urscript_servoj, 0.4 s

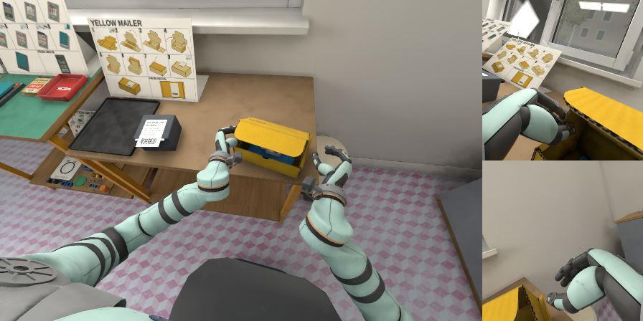R joints 17 16 -39 129 -26 -86 148, 493 -97 838, 83 43 -35, 51 -85 16, 20, tips 12 23 104, 18 55 106, 3 56 105. L joints 22 29 -35 119 -20 -71 154, 550 138 799, 79 -51 -35, -59 -79 -17, 0, tips 15 -33 104, 19 -47 106, 3 -43 106. Torso joints 149. Base. Head 14 45. Camera 198 21 1243, 49 17 -86, 24 -97 -6
servoj([0.3021, 0.2737, -0.6868, 2.2511, -0.4565, -1.5020, 2.5881]) # right
rq_move(191) # right
set_thumb([0.012, 0.023, 0.104]) # right
set_index([0.018, 0.055, 0.106]) # right
set_middle([0.003, 0.056, 0.105]) # right
servoj([0.3839, 0.5090, -0.6075, 2.0782, -0.3524, -1.2337, 2.6897]) # left
rq_move(255) # left
set_thumb([0.015, -0.033, 0.104]) # left
set_index([0.019, -0.047, 0.106]) # left
set_middle([0.003, -0.043, 0.106]) # left
set_torso([0.149])
set_base([0.000, 0.000, 0.0000])
set_head([0.2488, 0.7817])

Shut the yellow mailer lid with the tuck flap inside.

servoj([0.3335, 0.2519, -0.6853, 2.2163, -0.4439, -1.4914, 2.5752]) # right
rq_move(190) # right
set_thumb([0.013, 0.022, 0.104]) # right
set_middle([0.002, 0.056, 0.106]) # right
servoj([0.3824, 0.5222, -0.5808, 2.0702, -0.3282, -1.2234, 2.6839]) # left
set_thumb([0.014, -0.049, 0.097]) # left
set_index([0.017, -0.034, 0.100]) # left
set_middle([0.004, -0.037, 0.103]) # left
set_base([-0.007, -0.004, -0.0146])
set_head([0.2463, 0.7817])
